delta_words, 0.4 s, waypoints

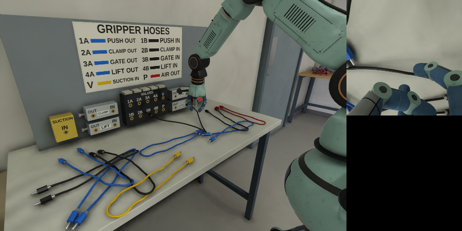R 112 329 889, -2 99 16, 27 -15 95, 33, tips 0 29 103, 20 12 147, -19 11 147. Base. Camera 413, 0 37 93, 100 1 0

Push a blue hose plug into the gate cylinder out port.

R left 13 near 74 tipaway 4 cw 26 tipright 7 open 1t500500499i501499500m500500500 B500500500
